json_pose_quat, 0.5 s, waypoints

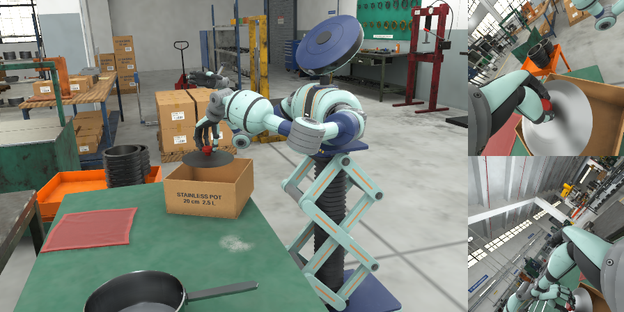R 506 -117 438, -2 99 11, 98 -1 19, 96, tips 15 -12 123, 21 106 124, 4 106 125, -13 107 122. L 542 111 210, 0 -1 -100, -45 89 -1, 28, tips 15 -26 124, 21 -65 125, 4 -72 126, -13 -67 121. Camera 752 1462 621, -20 -93 -31, -97 23 -5
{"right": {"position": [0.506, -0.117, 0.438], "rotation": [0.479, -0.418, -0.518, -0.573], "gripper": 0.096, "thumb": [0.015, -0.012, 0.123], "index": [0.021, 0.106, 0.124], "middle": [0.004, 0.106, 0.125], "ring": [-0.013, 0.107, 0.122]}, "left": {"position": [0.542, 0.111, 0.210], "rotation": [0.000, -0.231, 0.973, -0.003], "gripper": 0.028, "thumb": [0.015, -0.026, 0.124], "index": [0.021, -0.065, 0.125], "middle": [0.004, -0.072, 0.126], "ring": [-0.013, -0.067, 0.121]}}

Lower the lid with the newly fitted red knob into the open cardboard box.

{"right": {"rotation": [0.478, -0.418, -0.518, -0.573]}, "left": {"position": [0.542, 0.112, 0.187], "rotation": [0.001, -0.231, 0.973, -0.003], "gripper": 0.013, "thumb": [0.016, -0.044, 0.119], "index": [0.021, -0.061, 0.123], "middle": [0.005, -0.061, 0.123], "ring": [-0.012, -0.064, 0.121]}}
